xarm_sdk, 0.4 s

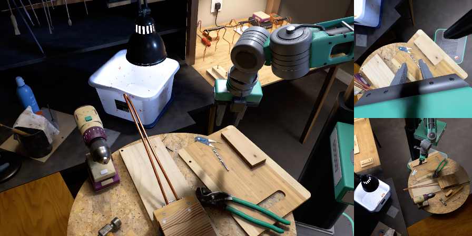R 175 -467 168, -20 -11 -97, -30 95 -5, 36. Camera 799 -423 726, -71 -22 -67, -31 95 1
arm.set_servo_cartesian([175.4, -467.0, 168.1, -177.3, -12.8, -162.9])
arm.set_gripper_position(281)

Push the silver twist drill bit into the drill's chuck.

arm.set_servo_cartesian([183.0, -478.3, 89.3, -179.9, -19.8, -140.9])
